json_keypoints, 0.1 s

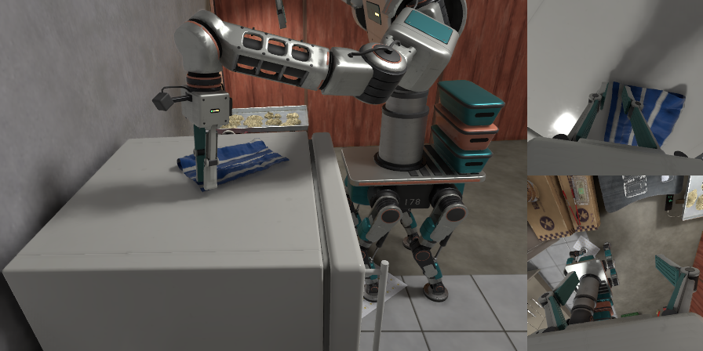R 468 -300 1048, -15 0 -99, 0 -100 0, 144. L 623 690 884, 11 7 -99, 55 -83 0, 30. Camera 442 1355 1238, 8 -88 -47, -100 -6 -7
{"right": {"points": [486.0, -299.6, 1166.2, 467.6, -217.8, 1047.5, 467.8, -381.7, 1047.6]}, "left": {"points": [609.8, 681.6, 1003.0, 636.7, 669.3, 884.0, 609.0, 711.2, 884.1]}}

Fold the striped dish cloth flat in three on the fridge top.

{"right": {"points": [485.9, -299.6, 1166.1, 467.5, -217.8, 1047.4, 467.7, -381.7, 1047.6]}, "left": {"points": [610.4, 682.1, 988.9, 637.6, 670.4, 870.0, 609.9, 712.3, 870.1]}}
